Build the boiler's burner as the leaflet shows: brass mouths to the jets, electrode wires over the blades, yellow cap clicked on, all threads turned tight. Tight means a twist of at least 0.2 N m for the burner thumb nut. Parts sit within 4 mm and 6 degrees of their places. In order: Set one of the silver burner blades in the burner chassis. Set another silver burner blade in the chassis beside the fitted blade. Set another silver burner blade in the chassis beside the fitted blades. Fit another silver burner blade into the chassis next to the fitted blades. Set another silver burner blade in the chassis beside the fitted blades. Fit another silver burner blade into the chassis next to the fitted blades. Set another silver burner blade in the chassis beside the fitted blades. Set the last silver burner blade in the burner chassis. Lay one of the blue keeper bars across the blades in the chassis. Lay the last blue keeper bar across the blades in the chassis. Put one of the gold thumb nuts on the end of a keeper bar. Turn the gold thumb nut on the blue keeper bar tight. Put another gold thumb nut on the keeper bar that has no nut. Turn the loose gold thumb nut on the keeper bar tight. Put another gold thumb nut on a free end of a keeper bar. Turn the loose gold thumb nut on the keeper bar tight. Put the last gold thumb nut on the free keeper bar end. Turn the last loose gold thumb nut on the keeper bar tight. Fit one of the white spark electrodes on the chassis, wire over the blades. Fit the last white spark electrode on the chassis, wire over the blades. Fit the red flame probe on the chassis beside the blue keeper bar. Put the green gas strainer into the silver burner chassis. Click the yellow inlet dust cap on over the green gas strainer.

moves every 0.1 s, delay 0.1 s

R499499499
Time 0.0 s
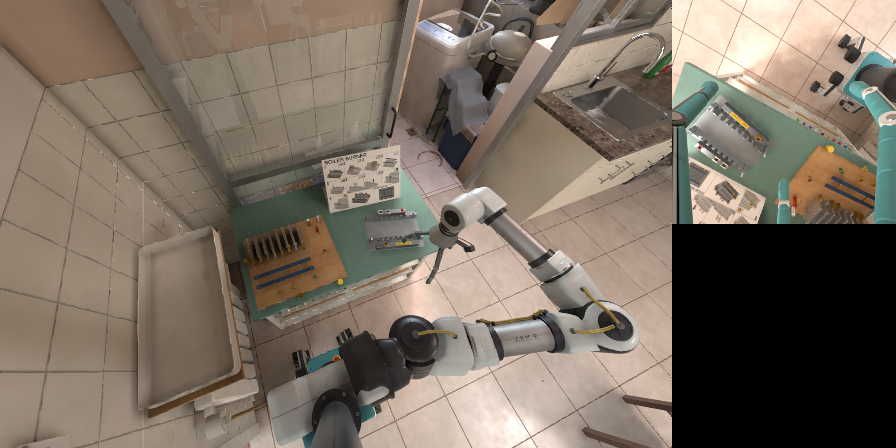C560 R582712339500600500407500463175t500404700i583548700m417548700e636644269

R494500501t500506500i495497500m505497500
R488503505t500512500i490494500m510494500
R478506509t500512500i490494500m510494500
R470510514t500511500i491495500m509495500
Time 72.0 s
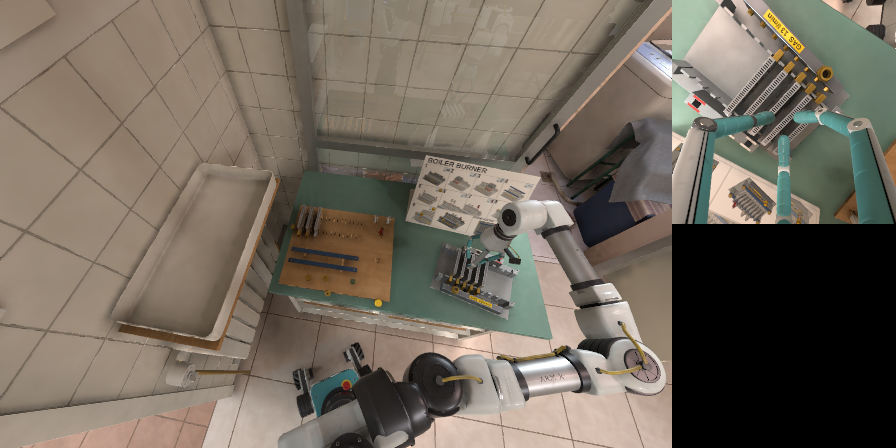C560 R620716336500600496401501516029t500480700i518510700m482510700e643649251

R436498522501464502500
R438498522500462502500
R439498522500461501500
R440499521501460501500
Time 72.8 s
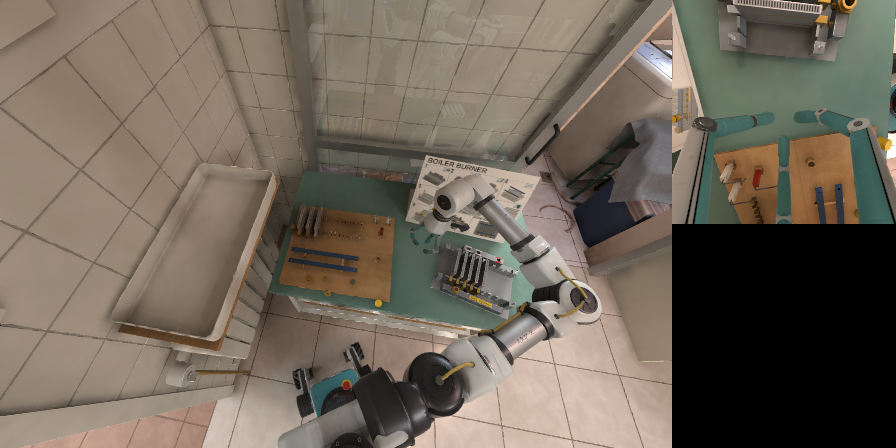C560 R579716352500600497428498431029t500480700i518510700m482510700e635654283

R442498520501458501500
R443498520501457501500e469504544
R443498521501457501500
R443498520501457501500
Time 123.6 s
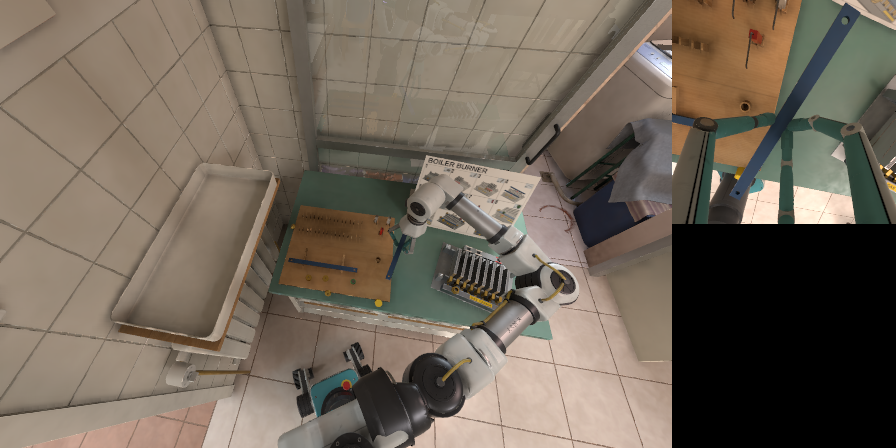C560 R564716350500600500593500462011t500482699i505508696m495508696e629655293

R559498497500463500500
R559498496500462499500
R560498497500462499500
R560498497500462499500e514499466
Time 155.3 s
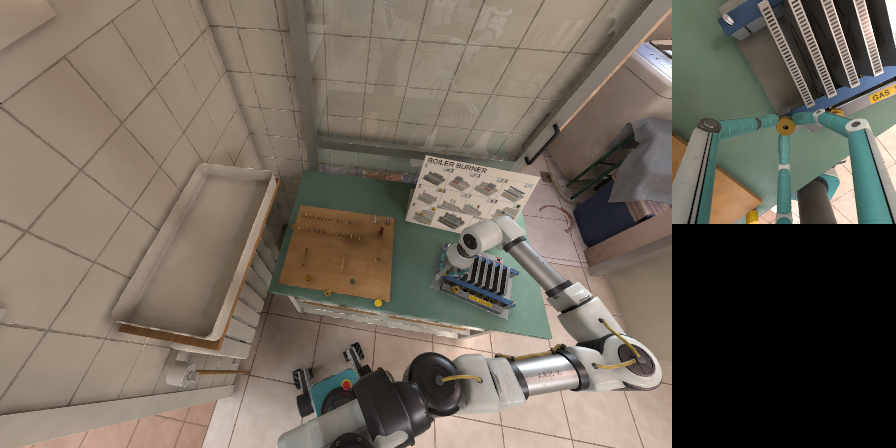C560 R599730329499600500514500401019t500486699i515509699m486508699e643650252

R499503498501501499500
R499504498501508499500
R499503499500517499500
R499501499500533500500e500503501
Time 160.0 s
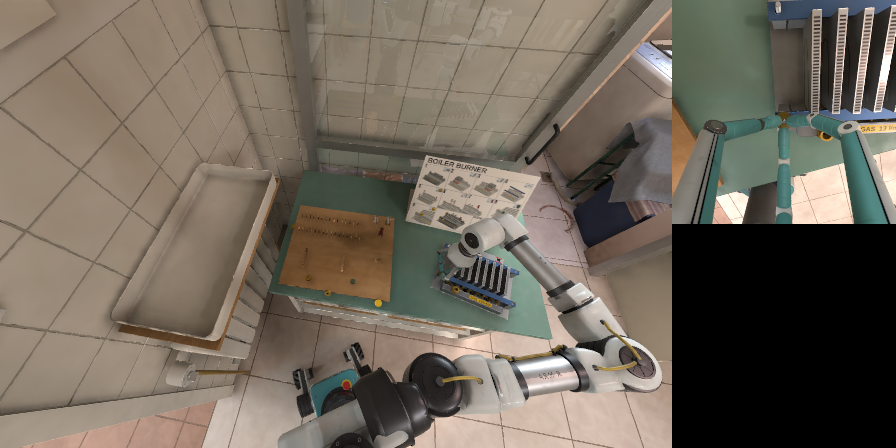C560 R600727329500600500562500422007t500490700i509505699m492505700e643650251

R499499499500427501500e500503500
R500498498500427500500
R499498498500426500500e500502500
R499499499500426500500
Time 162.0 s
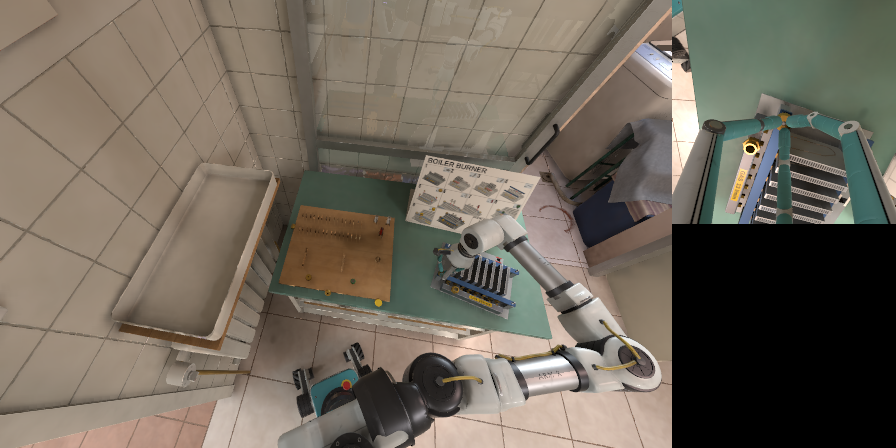C560 R600728329500600500566500575007t500490699i508505699m492505699e644651252

R499502498500575500500t500498501m498500501e500500500
R499502498500575500500
R499502498500575500500m497499501e500502500
R499503498500575500500i501501501
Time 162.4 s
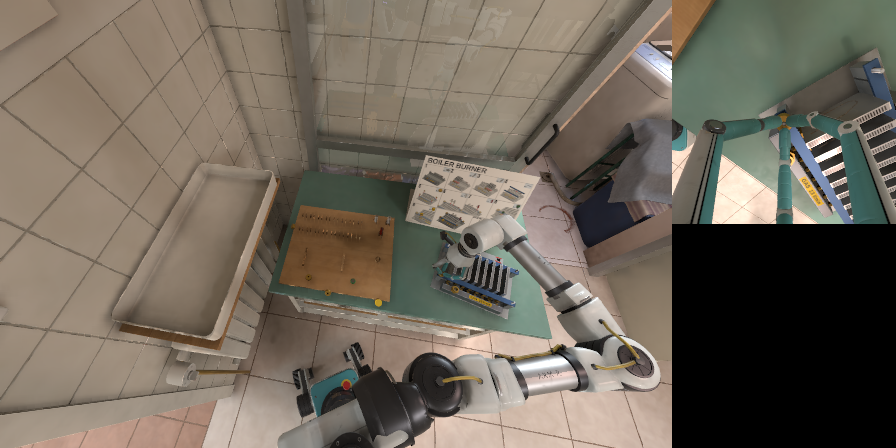C560 R600728330500600500600500497007t500490699i509504699m492506699e644651252

R499503499500575500500t500498501
R499503499500575500500e500500500
R499503499500575500500i501502501
R499503499500575500500m497499501e500502500
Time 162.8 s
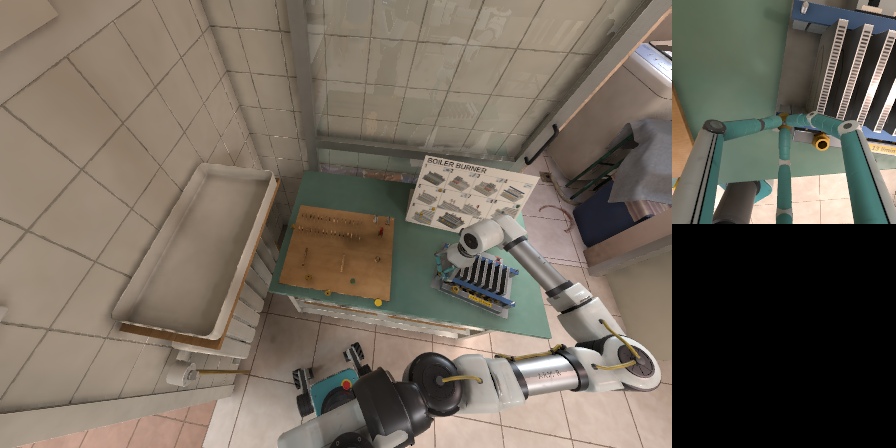C560 R600728330500600500562500421007t500490699i509504699m492506699e644651252

R499503498500575500500i501502502m497499502
R499503498500575500500t500497501e500501499
R499503499500576500500i500503502m496499502
R499503499500576500500
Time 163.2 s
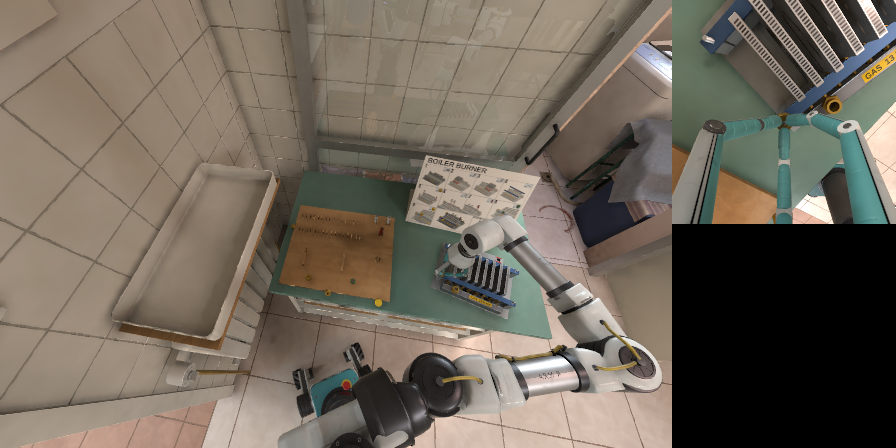C560 R600728329500600500479500402007t500490700i509504699m492505699e644651252

R499503500500575500500t500498501e500500501
R499503499500575500500i500505501
R499503499500575500500t500501500e500502501
R499503499500575500500t500502499
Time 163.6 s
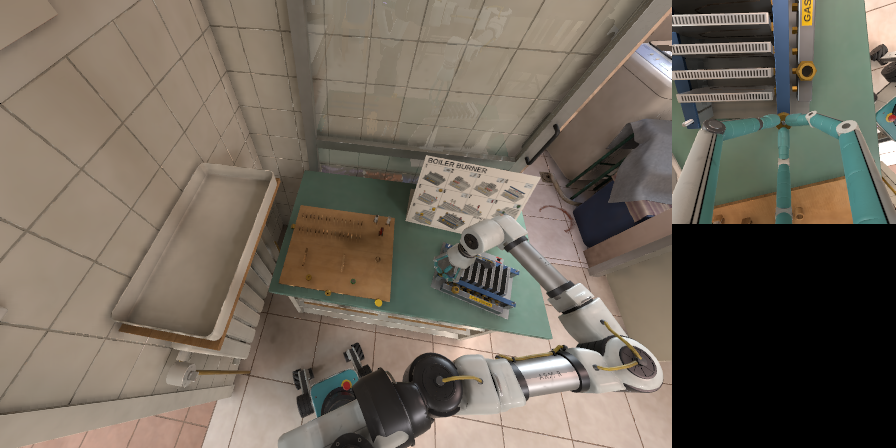C560 R600728329500600500411500454009t500487701i509503700m492504700e644650252

R499503499500575500500i501505501e500501501
R499503499500574500500i501506501m496501501
R499503500500566500500
R499503499500554500500i501506501e500501500
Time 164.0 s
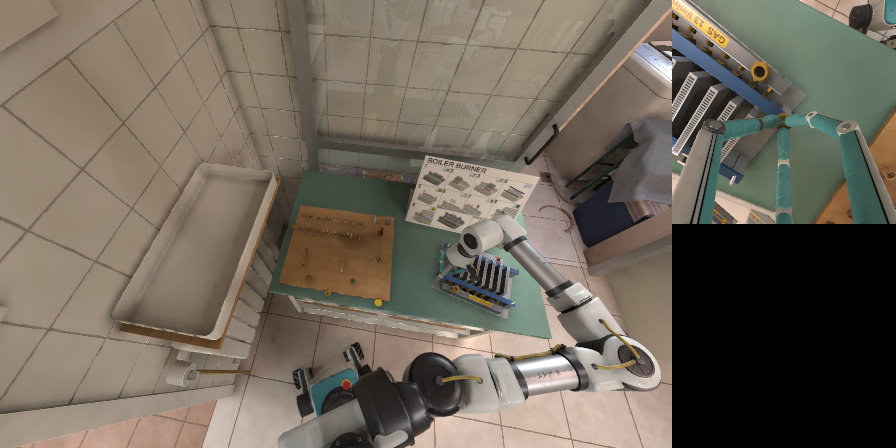C560 R600728330500600500408500539008t500489700i509504699m491505699e644651252

R499503500500534500500t500501500
R499503500500517500500i502506502
hold
Ri502507502
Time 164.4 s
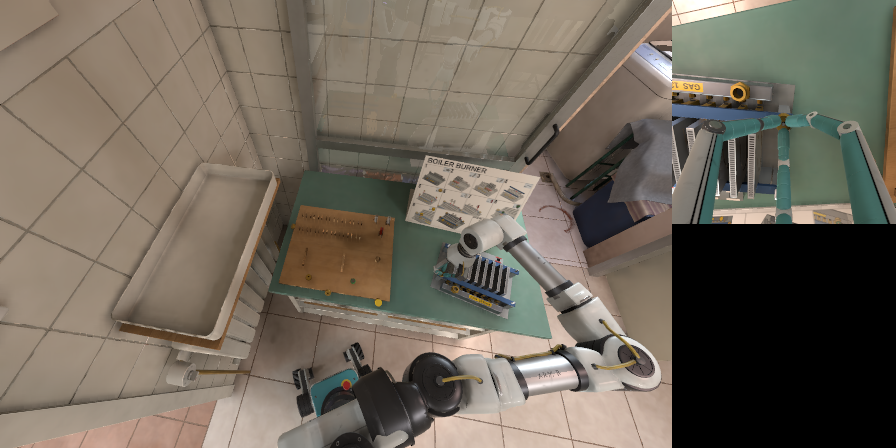C560 R600728330500600500437500577008t500489700i508504699m491505699e644651252

Rt500502499
R500502499
R500499499m497501502
R499495500500498500500
R499495500500486500500i503506502
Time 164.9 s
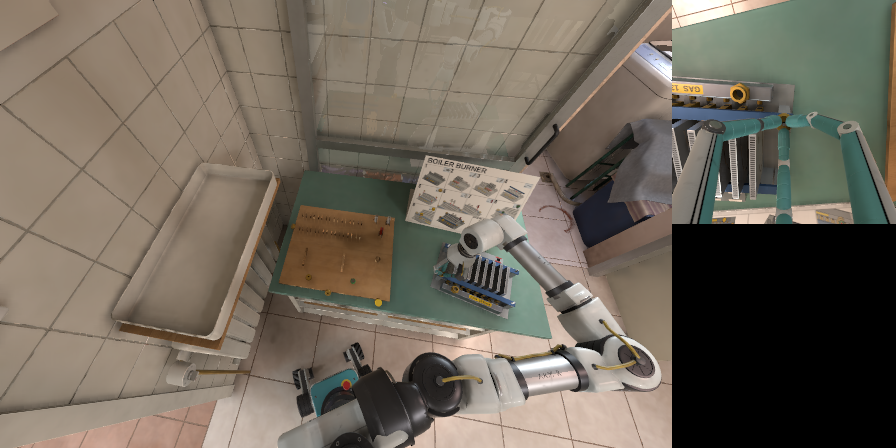C560 R600728329500600500437500578008t500490699i508505699m491505699e644651252

R499496499500471500500t500499501
R499497498500452500500i500496499m502500499e500502500
R499498498500438500500i498495499
R499499499500430500500i498495499m502499499
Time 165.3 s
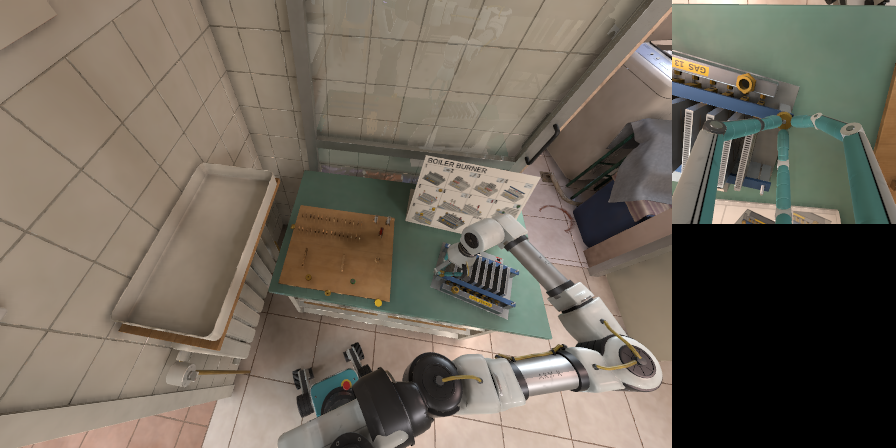C560 R600727329500600500413500549012t500490700i511509701m489506700e644651252

R499499499500427500500e500500500
R499499499500426500500
R499498499500426500500e500502500
R500499499500426500500
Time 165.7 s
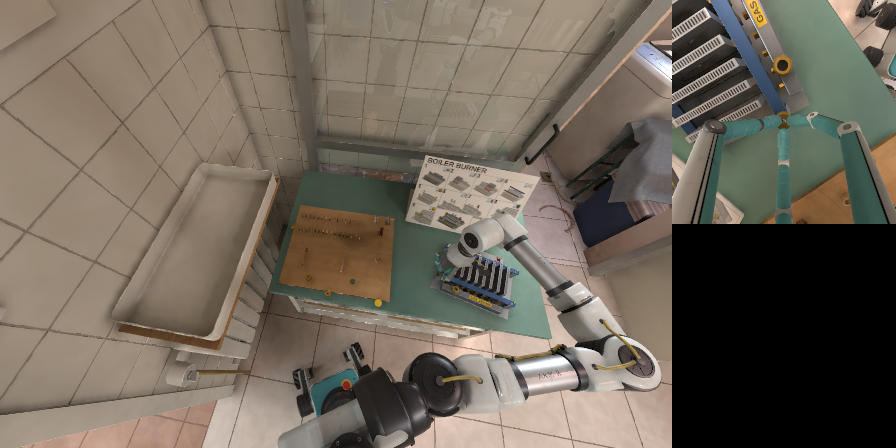C560 R600727329500600500403500476009t500490700i509506700m490505700e643651252

R499499499500426500500e501502498
R499499499500426500500
R499499498500426500500e500501499
R499499498500427500500
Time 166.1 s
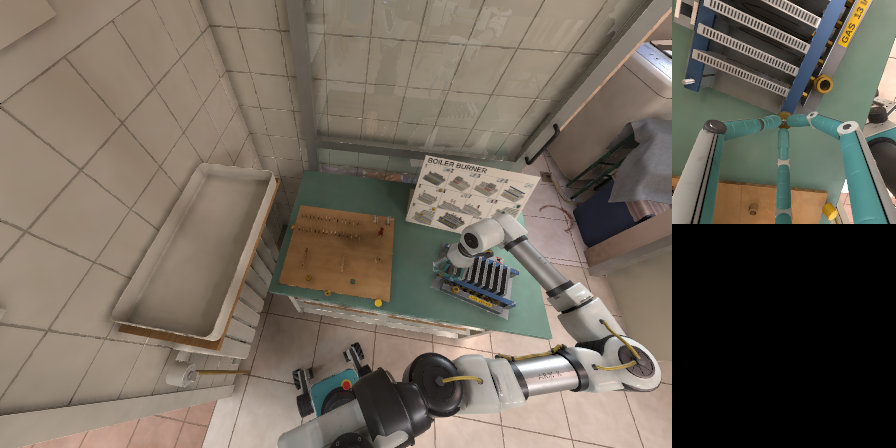C560 R600727329500600500457500410009t500490700i509505700m490505700e643651252

R500499499500427500500e500502500
R500498499500426500500
R500498499500426501500e500503500
R499499499500426500500
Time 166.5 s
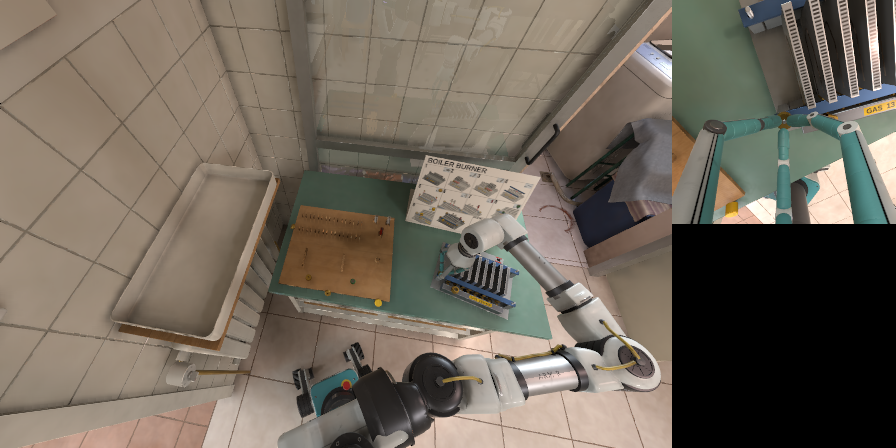C560 R600727329500600500542500409009t500490700i509505700m490505700e643651252

R499499499500426500500
R499499499500426500500e500501500
R499499498500426500500
R500499499500426500500e500502499
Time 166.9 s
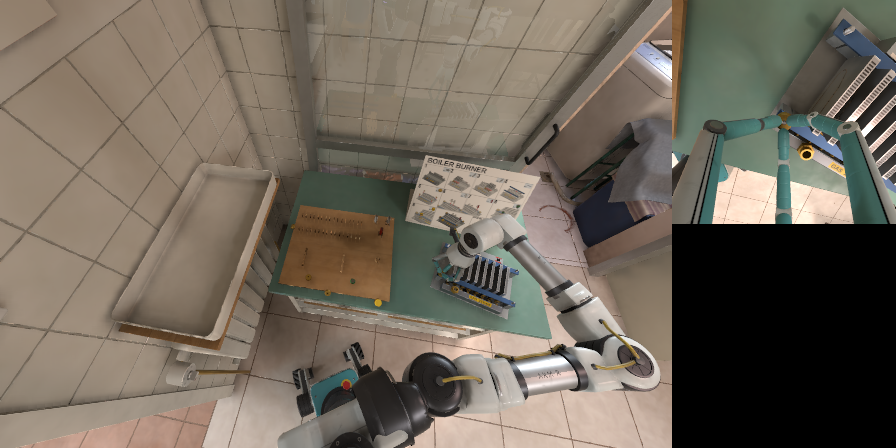C560 R600728329500600500597500474009t500490700i509505700m490505700e643651252

R500499499500426500500
R499498499500426500500e500502500
R499498499500427500500
R499499499500427500500e500502500
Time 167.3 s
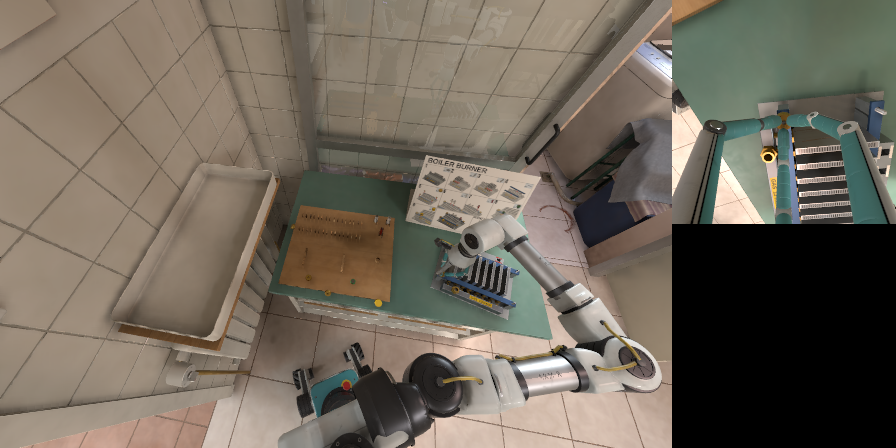C560 R600727329500600500581500558009t500490700i509505700m490505700e644651251

R499499499500428500500
R499499499499436500500
R500499499499447500500e501502499
R500502498500467500500
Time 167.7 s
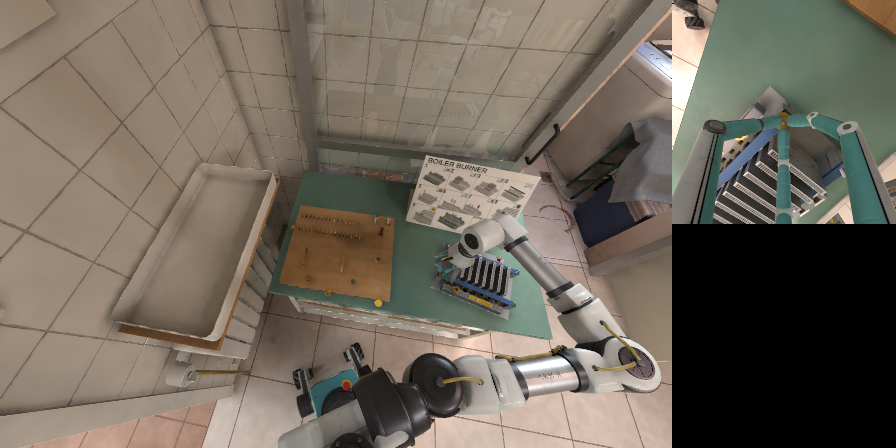C560 R600727329500600500511500599009t500490700i509505700m490505700e644651251

R499505499500486500500
R499505498500510500500
R499504499500529500500m501500500
R500504499500549500500
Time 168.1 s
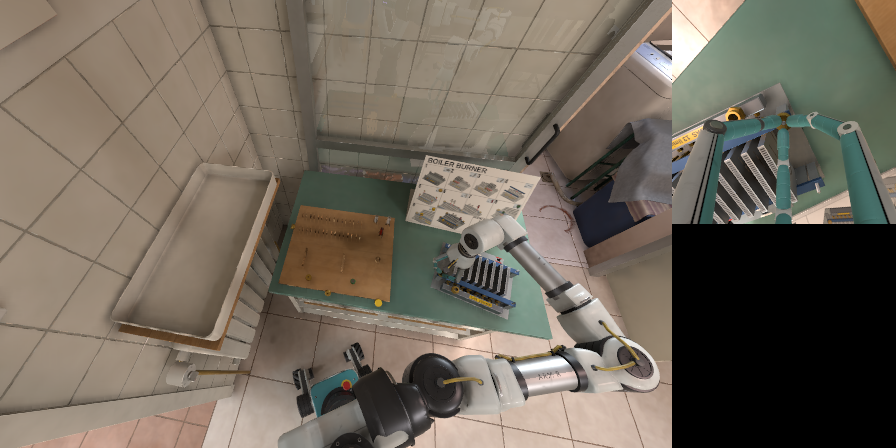C560 R600728329500600500490500599008t500490700i509505700m490505700e644651252

R500504499500563500500m502500500e500501500
R499504499500571500500e500502500
R499504499500574500500e500502500
R499504498500575500500
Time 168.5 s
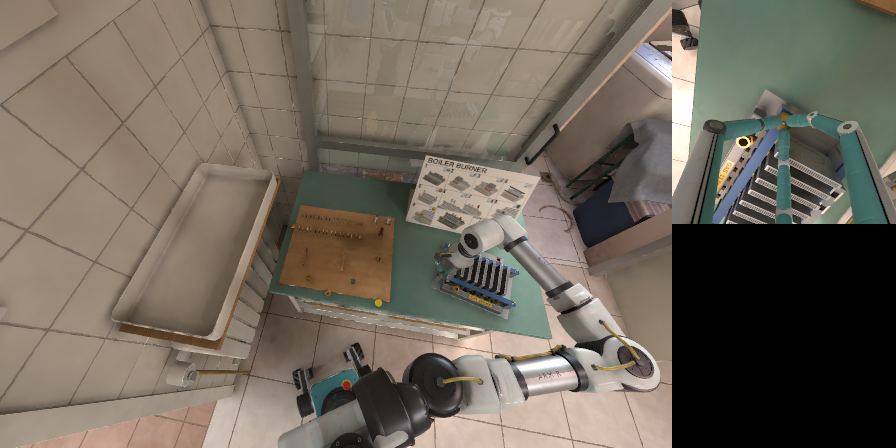C560 R600728330500600500549500587008t500490700i509505700m490505700e644651252

R499504499500575500500t500499500e500500500
R499504499500575500500i500501500
R499504499500575500500
R499504499500575500500i500501500e500500501
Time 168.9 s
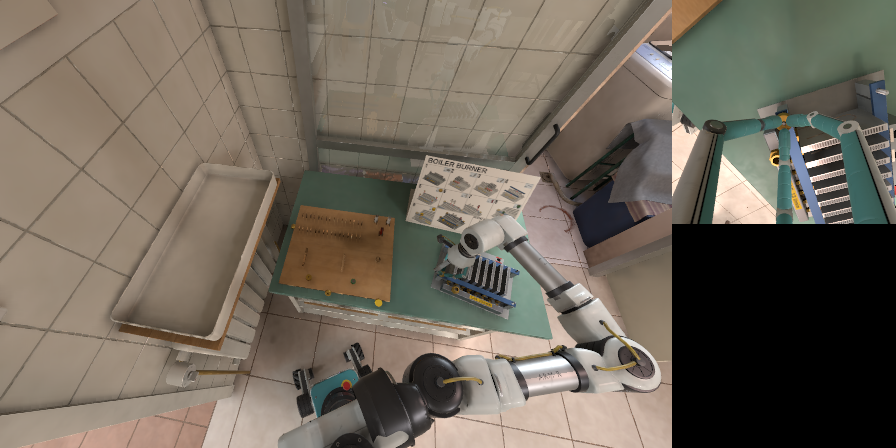C560 R600728329500600500600500508008t500490699i509505699m491506699e644651252

R499504499500575500500e501502498
R499503499500575500500m501498500e501502498
R499503499500575500500
R499503499500575500500m500497500e500500500
